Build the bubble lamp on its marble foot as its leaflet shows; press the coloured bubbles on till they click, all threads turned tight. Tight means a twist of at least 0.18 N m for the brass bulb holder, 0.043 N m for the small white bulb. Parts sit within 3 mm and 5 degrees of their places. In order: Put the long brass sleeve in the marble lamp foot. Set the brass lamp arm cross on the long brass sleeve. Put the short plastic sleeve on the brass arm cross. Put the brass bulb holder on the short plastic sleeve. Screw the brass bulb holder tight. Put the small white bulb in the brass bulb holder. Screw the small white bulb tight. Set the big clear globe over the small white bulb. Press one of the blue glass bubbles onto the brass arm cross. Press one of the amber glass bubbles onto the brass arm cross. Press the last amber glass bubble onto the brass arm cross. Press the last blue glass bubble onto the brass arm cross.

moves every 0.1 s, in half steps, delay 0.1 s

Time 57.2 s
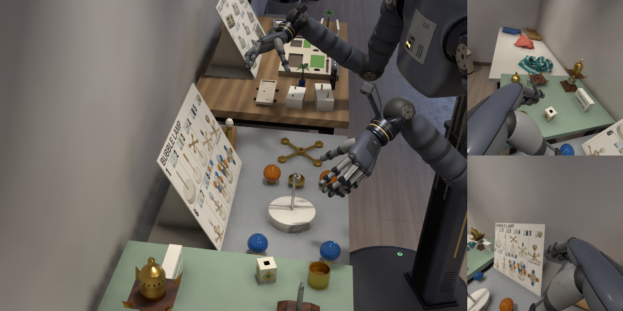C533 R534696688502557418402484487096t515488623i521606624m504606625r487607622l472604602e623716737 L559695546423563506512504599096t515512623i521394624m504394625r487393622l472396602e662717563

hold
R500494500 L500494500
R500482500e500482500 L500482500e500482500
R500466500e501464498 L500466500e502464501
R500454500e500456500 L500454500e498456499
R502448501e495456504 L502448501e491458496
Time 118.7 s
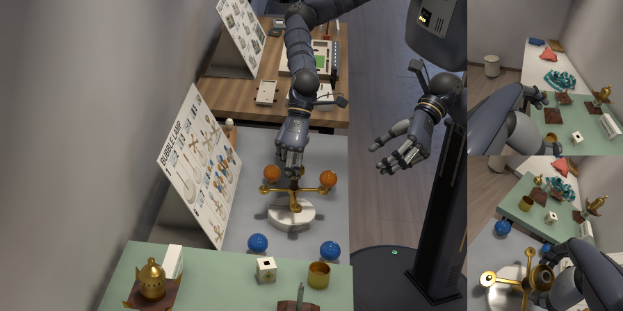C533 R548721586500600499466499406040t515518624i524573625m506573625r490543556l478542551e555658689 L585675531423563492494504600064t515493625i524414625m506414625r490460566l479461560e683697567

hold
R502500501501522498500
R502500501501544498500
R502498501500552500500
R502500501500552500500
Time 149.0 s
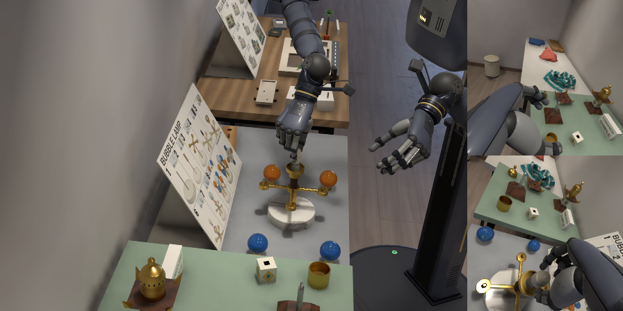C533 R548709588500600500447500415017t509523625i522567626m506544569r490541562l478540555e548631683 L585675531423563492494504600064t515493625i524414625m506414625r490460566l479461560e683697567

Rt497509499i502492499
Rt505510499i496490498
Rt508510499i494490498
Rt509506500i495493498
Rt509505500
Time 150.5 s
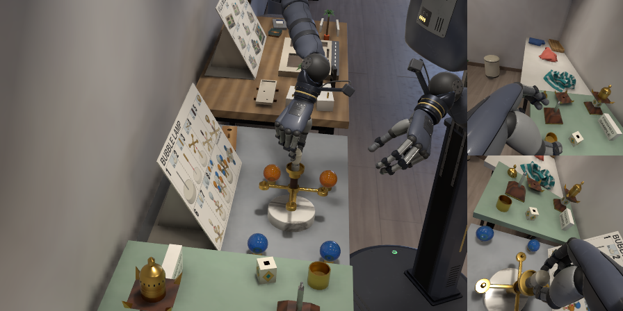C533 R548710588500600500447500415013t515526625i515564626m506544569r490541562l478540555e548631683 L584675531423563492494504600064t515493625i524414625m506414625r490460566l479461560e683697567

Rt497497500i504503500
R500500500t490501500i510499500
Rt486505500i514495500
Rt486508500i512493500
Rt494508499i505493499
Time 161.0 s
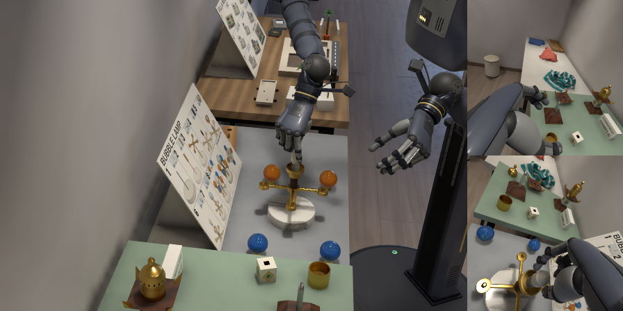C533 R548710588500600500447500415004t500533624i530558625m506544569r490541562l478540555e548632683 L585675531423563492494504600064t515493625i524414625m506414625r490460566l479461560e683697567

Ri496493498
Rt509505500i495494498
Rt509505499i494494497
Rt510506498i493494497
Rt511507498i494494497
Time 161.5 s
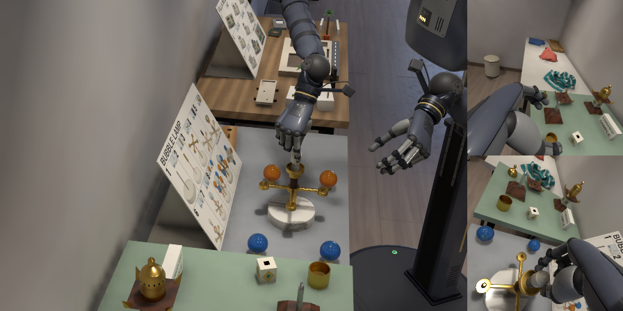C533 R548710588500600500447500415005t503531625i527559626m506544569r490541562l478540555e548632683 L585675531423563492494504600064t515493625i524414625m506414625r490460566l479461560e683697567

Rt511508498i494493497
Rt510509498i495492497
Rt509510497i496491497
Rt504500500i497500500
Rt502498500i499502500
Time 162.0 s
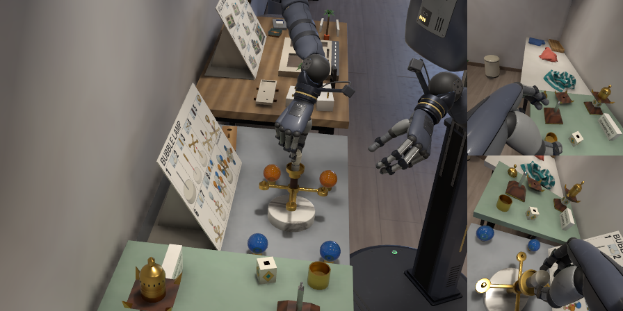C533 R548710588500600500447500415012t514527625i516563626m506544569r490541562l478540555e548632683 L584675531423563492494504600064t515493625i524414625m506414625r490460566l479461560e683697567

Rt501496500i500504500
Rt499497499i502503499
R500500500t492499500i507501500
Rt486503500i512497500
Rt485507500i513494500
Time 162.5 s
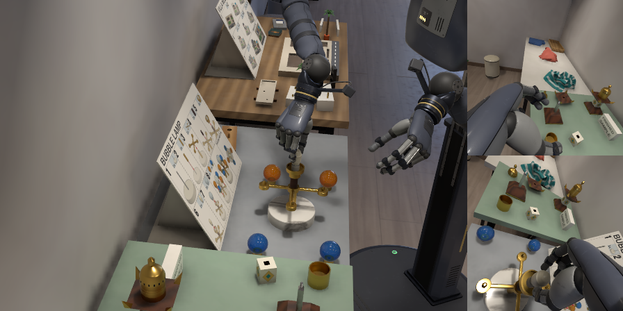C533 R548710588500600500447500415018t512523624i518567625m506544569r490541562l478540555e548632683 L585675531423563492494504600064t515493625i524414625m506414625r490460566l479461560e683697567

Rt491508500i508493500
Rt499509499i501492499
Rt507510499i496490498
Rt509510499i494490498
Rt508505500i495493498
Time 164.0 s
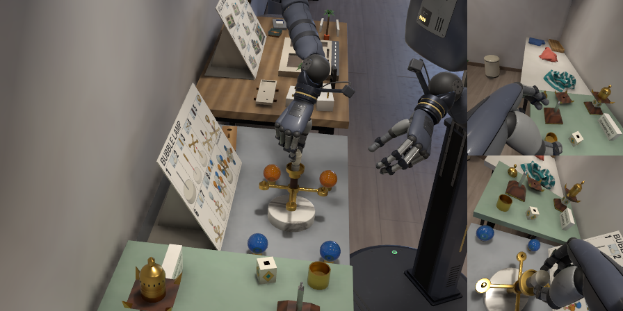C533 R548710588500600500447500415012t514527624i516563626m506544569r490541562l478540555e548632683 L584675531423563492494504600064t515493625i524414625m506414625r490460566l479461560e683697567

Rt500496500i501505500
R500500500t495498500i505503500
R500502500t489502500i511499500
Rt486506500i514494500
Rt488507500i511493500
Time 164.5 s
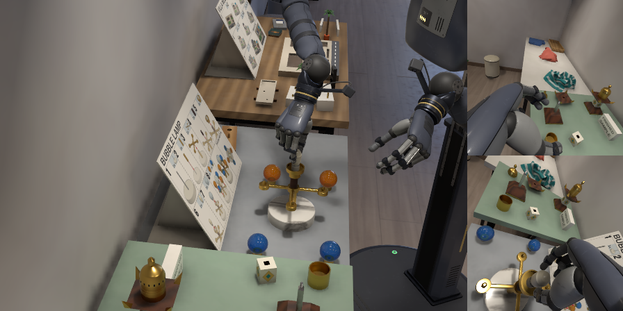C533 R548710588500600500447500415018t512523625i519568626m506544569r490541562l478540555e548632683 L585675531423563492494504600064t515493625i524414625m506414625r490460566l479461560e683697567

Rt496508499i504492499
Rt503510499i497491498
Rt508511499i494489498
Rt509506500i495493498
Ri495494498
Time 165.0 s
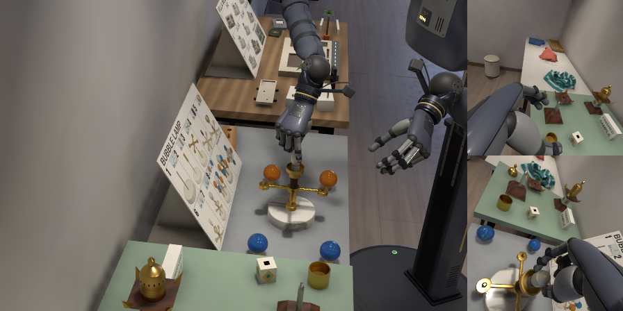C533 R548710588500600500447500415002t501533624i529557625m506544569r490541562l478540555e548632683 L585675531423563492494504600064t515493625i524414625m506414625r490460566l479461560e683697567

Rt509505499
Rt509506499i494494498
Rt510506498i494494497
Rt511507498i494494497
Rt510508498i494493497
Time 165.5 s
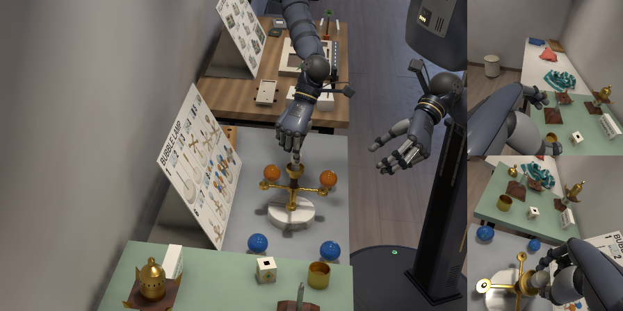C533 R548710588500600500447500415008t506529625i524561626m506544569r490541562l478540555e548632683 L585675531423563492494504600064t515493625i524414625m506414625r490460566l479461560e683697567

Rt510509497i495492497
Rt508510497i496491497
Rt503500500i497501500
Rt502497500i499503500
Rt501496500i500504500
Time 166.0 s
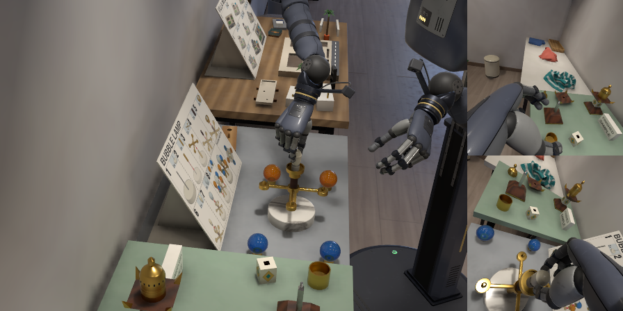C533 R548711588500600500447500415012t515527625i516563626m506544569r490541562l478540555e548632683 L584675531423563492494504600064t515493625i524414625m506414625r490460566l479461560e683697567

Rt498497500i503503500
Rt491500500i509500500
Rt486504500i513496500
Rt486508500i513493500
Rt492508499i507493499
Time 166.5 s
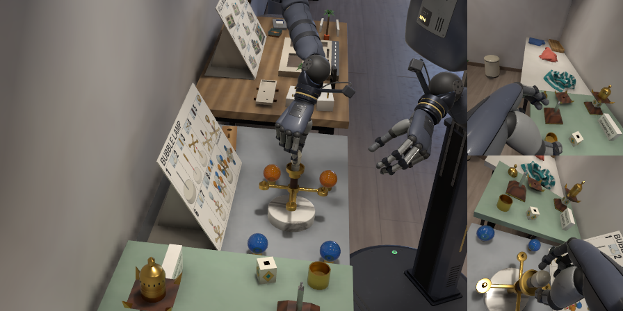C533 R548710588500600500447500415016t507524625i525566626m506544569r490541562l478540555e548632683 L585675531423563492494504600064t515493625i524414625m506414625r490460566l479461560e683697567

Rt500509499i499492499
Rt507510499i495490498
Rt508510499i494490498
Rt508506500i495493498
Rt509505500i495494498
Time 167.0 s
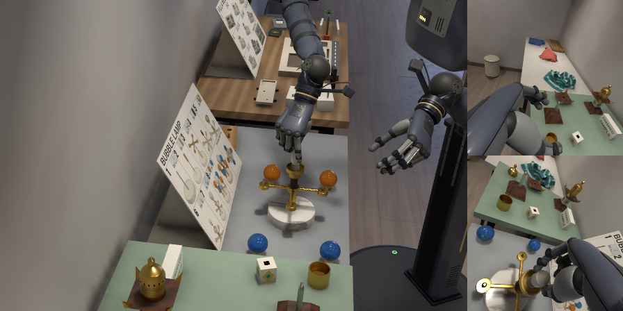C533 R548710588500600500447500415002t501533624i529557626m506544569r490541562l478540555e548632683 L585675531423563492494504600064t515493625i524414625m506414625r490460566l479461560e683697567

Rt510505499i495494497
Rt510506499i494494497
Rt511506498i494494497
Rt511508498i494493497
Rt510509497i494492497
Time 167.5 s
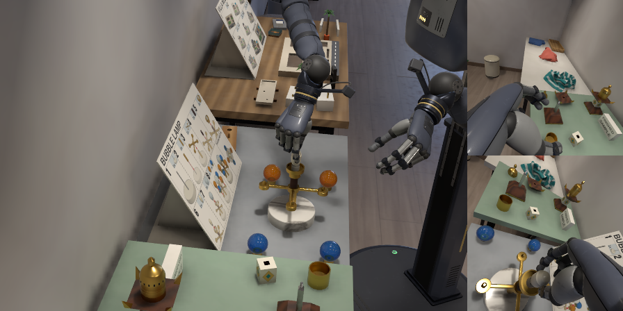C533 R548710588500600500447500415008t505530625i524561626m506544569r490541562l478540555e548632683 L585675531423563492494504600064t515493625i524414625m506414625r490460566l479461560e683697567

Rt509510497i495491497
Rt507510497
Rt502498500i498502500
Rt501496500i500505500
Rt499496500i501504500
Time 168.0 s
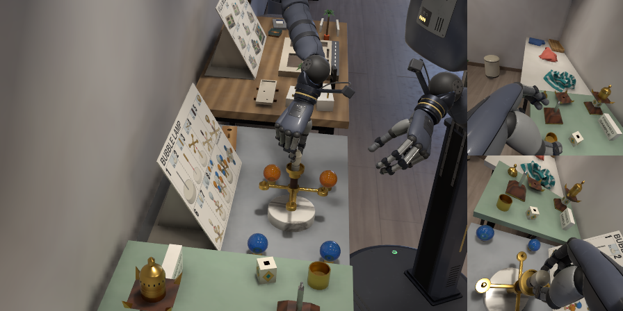C533 R548711588500600500447500415012t515527625i515563626m506544569r490541562l478540555e548632683 L584675531423563492494504600064t515493625i524414625m506414625r490460566l479461560e683697567

R500500500t493498500i506502500
Rt488502500i512498500
Rt485507500i514494500
Rt490508500i510492500
Rt497509499i502492499
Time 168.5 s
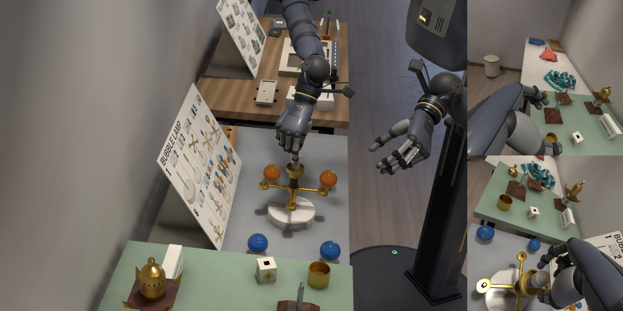C533 R548711588500600500447500415014t503525625i527565626m506544569r490541562l478540555e548632683 L585675531423563492494504600064t515493625i524414625m506414625r490460566l479461560e683697567

Rt505510499i496491498
Rt508510499i494490497
Rt508505500i495493498
Rt508504500
Rt508504500i495494498
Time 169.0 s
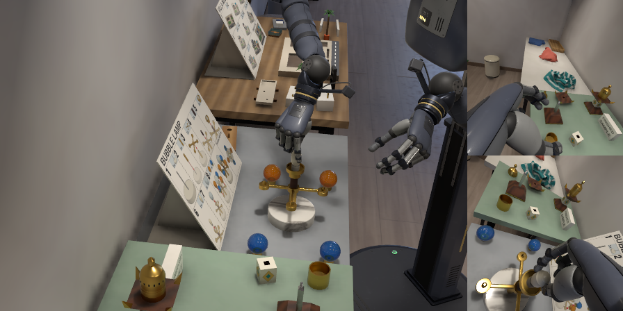C533 R548711588500600500447500415001t502534624i528557625m506544569r490541562l478540555e548632683 L585675531423563492494504600064t515493625i524414625m506414625r490460566l479461560e683697567

Rt509505499i494494498
Rt510506498i494494497
Rt511507498i494493497
Rt510508498i494492497
Rt510509497i495492497
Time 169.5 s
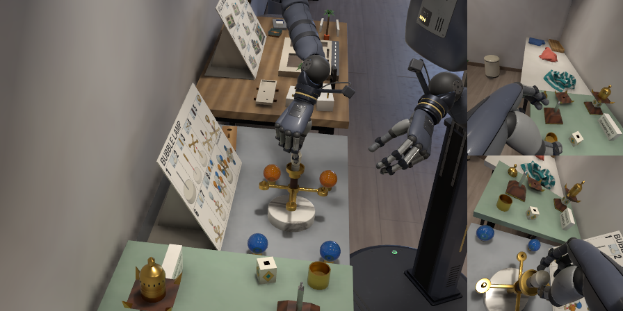C533 R548711588500600500447500415009t508529625i522562626m506544569r490541562l478540555e548632683 L585675531423563492494504600064t515493625i524414625m506414625r490460566l479461560e683697567

Ri497491497
Rt503500499i497501499
Rt502497500i499504500
Rt501496500i500505500
Rt496497500i504503500
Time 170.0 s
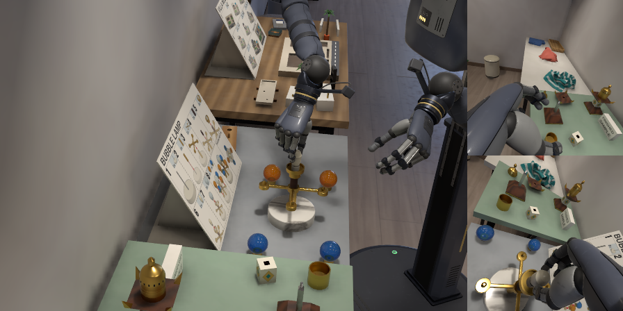C533 R548711588500600500447500415014t515525624i515565626m506544569r490541562l478540555e548632683 L584675531423563492494504600064t515493625i524414625m506414625r490460566l479461560e683697567

R500500500t490500500i510499500
Rt486505500i514495500
Rt487508500i512493500
Rt494508500i505493500
Rt502509500i498491499
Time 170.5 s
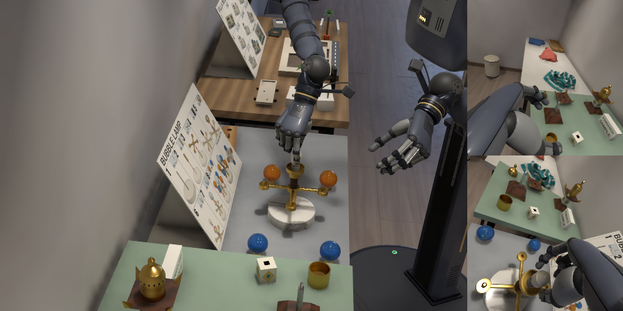C533 R548711588500600500447500415014t503526625i528565626m506544569r490541562l478540555e548632683 L585675531423563492494504600064t515493625i524414625m506414625r490460566l479461560e683697567

Rt507511499i494489498
Rt509507500
hold
Rt509505499i495494497
Rt509506499i494494497
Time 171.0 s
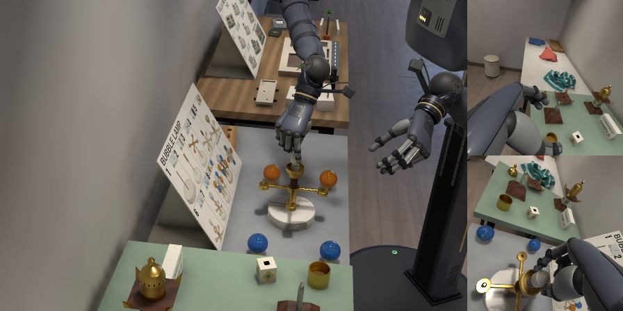C533 R548711588500600500447500415003t502533625i529557626m506544569r490541562l478540555e548632683 L585675531423563492494504600064t515493625i524414625m506414625r490460566l479461560e683697567

Rt510506498i493494497
Rt511507498i494493497
Rt511508497i494493497
Rt510509497i495492497
Rt508510497i496491497
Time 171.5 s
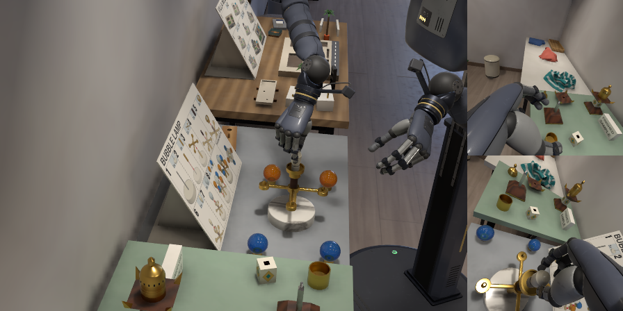C533 R548711588500600500447500415011t510528625i521562626m506544569r490541562l478540555e548632683 L585675531423563492494504600064t515493625i524414625m506414625r490460566l479461560e683697567

Rt504500500i497500500
Rt502498500i499503500
Rt501496500i500505500
R502500501t499497499i502503499
Rt492499500i507501500
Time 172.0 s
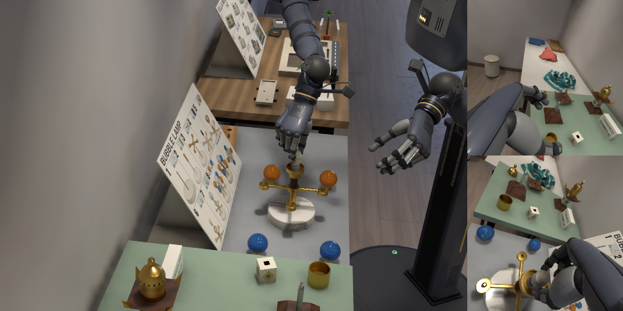C533 R548711588500600500447500415016t515524625i516566626m506544569r490541562l478540555e548632683 L585675531423563492494504600064t515493625i524414625m506414625r490460566l479461560e683697567

Rt487504500i512497500
Rt485507500i513494500
R500500500t491508500i508492500
Rt499509499i501492499
Rt506510499i495490498
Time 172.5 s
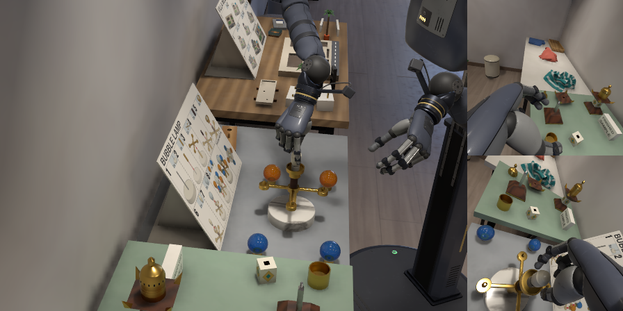C533 R548711588500600500447500415009t499529625i531562626m506544569r490541562l478540555e548632683 L585675531423563492494504600064t515493625i524414625m506414625r490460566l479461560e683697567

Rt508510499i494490497
Rt509506500i496493498
Rt509505500i496494498
Rt510505499i495494497
Rt510505498i494494497
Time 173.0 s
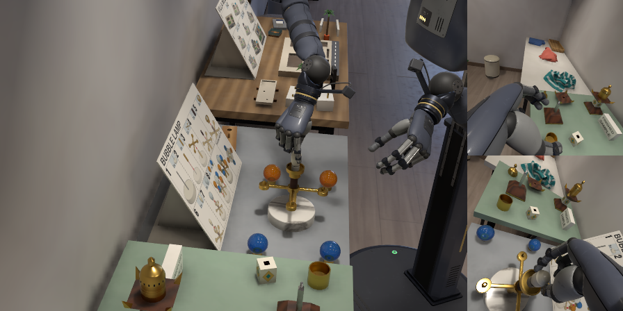C533 R548711588500600500447500415004t502533625i528558626m506544569r490541562l478540555e548632683 L585675531423563492494504600064t515493625i524414625m506414625r490460566l479461560e683697567

Rt510506498i493494497
Rt511507498i494493497
Rt510509498i494492497
Rt509510497i495491497
Rt508510497
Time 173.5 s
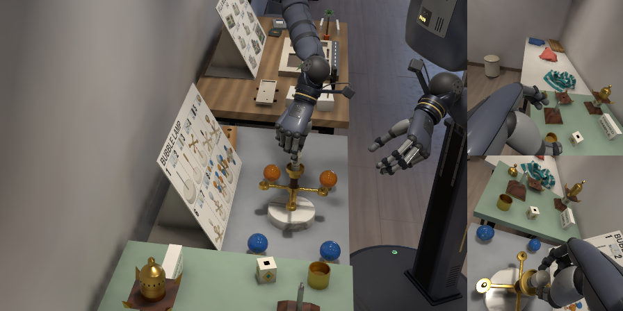C533 R548711588500600500447500415011t511528625i520563626m506544569r490541562l478540555e548632683 L584675531423563492494504600064t515493625i524414625m506414625r490460566l479461560e683697567

Rt503499500i498501500
Rt501496500i500504500
Rt499496500i500504500
R500500500t495498500i505502500
Rt489501500i511499500
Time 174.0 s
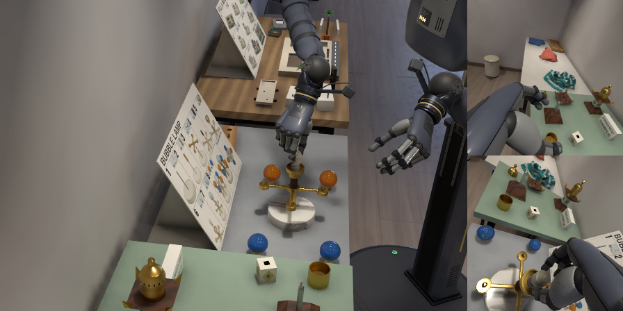C533 R548711588500600500447500415017t515524625i515567626m506544569r490541562l478540555e548632683 L585675531423563492494504600064t515493625i524414625m506414625r490460566l479461560e683697567

Rt485506500i514495500
Rt487507500i511493500
Rt496508499i504492499
Rt504510499i497491498
Rt509511499i494490498
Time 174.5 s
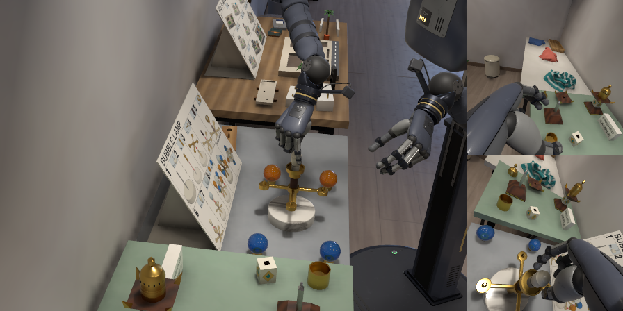C533 R548711588500600500447500415007t498530625i531560626m506544569r490541562l478540555e548632683 L585675531423563492494504600064t515493625i524414625m506414625r490460566l479461560e683697567

Rt509506500
Ri495494498
Rt508505499
Rt509505499i495494497
Rt510506498i494494497
